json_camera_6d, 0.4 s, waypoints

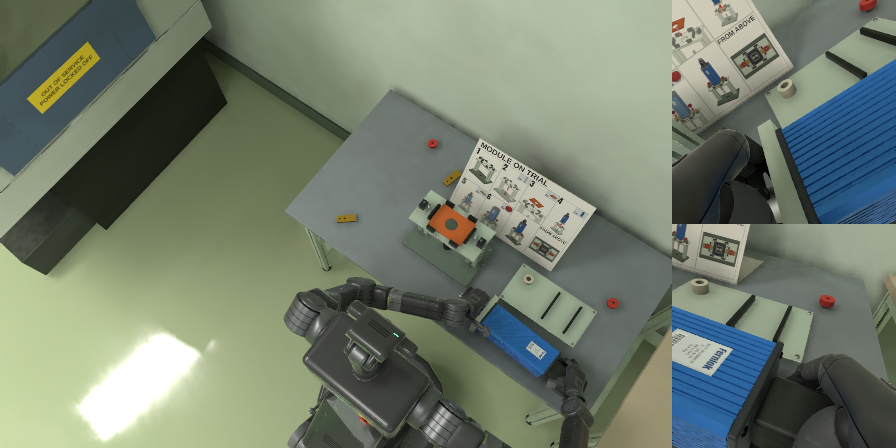R 692 467 1902, -22 8 97, 66 -72 21, 55, tips 15 10 125, 21 80 125, 4 81 125, -12 81 122, -27 85 109. L 472 284 1982, 20 44 88, -66 72 -21, 18, tips 15 -23 125, 16 -69 125, 6 -43 73, -10 -40 66, -21 -39 59. Base. Camera 2026, -10 -37 -92
{"right": {"position": [0.692, 0.467, 1.902], "rotation": [-0.716, -0.690, -0.104, 0.661, -0.719, 0.214], "gripper": 0.055, "thumb": [0.015, 0.010, 0.125], "index": [0.021, 0.080, 0.125], "middle": [0.004, 0.081, 0.125], "ring": [-0.012, 0.081, 0.122], "little": [-0.027, 0.085, 0.109]}, "left": {"position": [0.472, 0.284, 1.982], "rotation": [0.722, 0.538, -0.435, -0.663, 0.718, -0.211], "gripper": 0.018, "thumb": [0.015, -0.023, 0.125], "index": [0.016, -0.069, 0.125], "middle": [0.006, -0.043, 0.073], "ring": [-0.010, -0.040, 0.066], "little": [-0.021, -0.039, 0.059]}, "base": [0.000, 0.000, 0.000]}

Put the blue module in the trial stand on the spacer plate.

{"right": {"position": [0.692, 0.466, 1.902], "rotation": [-0.716, -0.690, -0.104, 0.662, -0.719, 0.214], "gripper": 0.042, "thumb": [0.015, 0.017, 0.125], "index": [0.021, 0.072, 0.125], "middle": [0.004, 0.073, 0.125], "ring": [-0.012, 0.073, 0.122], "little": [-0.027, 0.077, 0.109]}, "left": {"position": [0.471, 0.286, 1.983], "rotation": [0.722, 0.532, -0.442, -0.662, 0.717, -0.218], "gripper": 0.000, "thumb": [0.017, -0.052, 0.115], "index": [0.019, -0.041, 0.115], "middle": [0.006, -0.043, 0.070], "ring": [-0.010, -0.040, 0.063], "little": [-0.021, -0.039, 0.057]}, "base": [0.000, 0.000, -0.001]}
